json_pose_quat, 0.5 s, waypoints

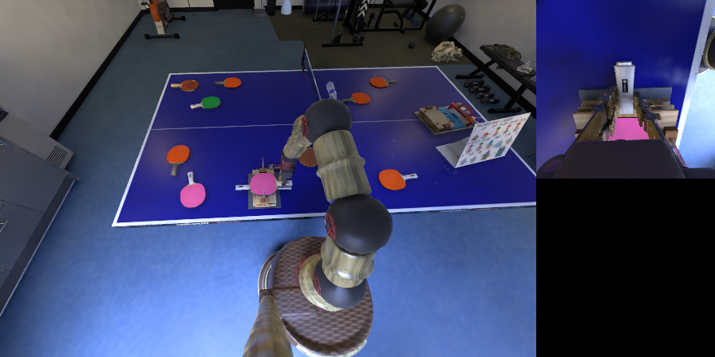R 545 78 93, -1 7 -100, -100 -1 1, 29. Base. Head -3 60. Camera 46 189 1038, 49 -3 -87, -5 -100 0
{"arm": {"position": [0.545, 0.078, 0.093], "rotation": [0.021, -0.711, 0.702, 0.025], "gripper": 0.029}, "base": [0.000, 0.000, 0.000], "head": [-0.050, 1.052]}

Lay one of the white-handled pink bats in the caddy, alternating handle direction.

{"arm": {"position": [0.545, 0.078, 0.084], "rotation": [0.023, -0.711, 0.702, 0.025], "gripper": 0.000}}
